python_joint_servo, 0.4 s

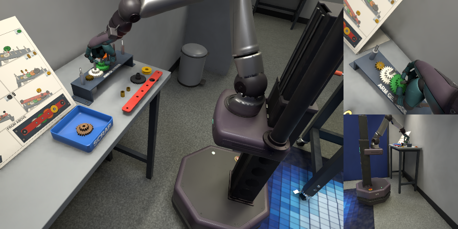R joints 40 34 68 93 -55 44 38, 617 82 893, -2 -1 -100, 99 11 -2, 12, tips 17 27 107, 18 65 108, 6 44 66, -10 42 59, -22 41 53. Torso joints 492. Base. Camera 229 742 1357, 11 -72 -68, -96 -25 10
arm.servo_j([0.706, 0.588, 1.181, 1.627, -0.956, 0.762, 0.666])
arm.gripper.move(0.012)
arm.move_thumb(0.017, 0.027, 0.107)
arm.move_index(0.018, 0.065, 0.108)
arm.move_middle(0.006, 0.044, 0.066)
arm.move_ring(-0.010, 0.042, 0.059)
arm.move_little(-0.022, 0.041, 0.053)
torso.move(0.492)
base.move(0.000, 0.000, 0.000)

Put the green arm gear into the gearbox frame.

arm.servo_j([0.704, 0.590, 1.179, 1.625, -0.958, 0.763, 0.665])
arm.gripper.move(0.016)
arm.move_thumb(0.017, 0.023, 0.106)
arm.move_index(0.018, 0.068, 0.108)
arm.move_middle(0.006, 0.045, 0.066)
arm.move_little(-0.021, 0.041, 0.053)
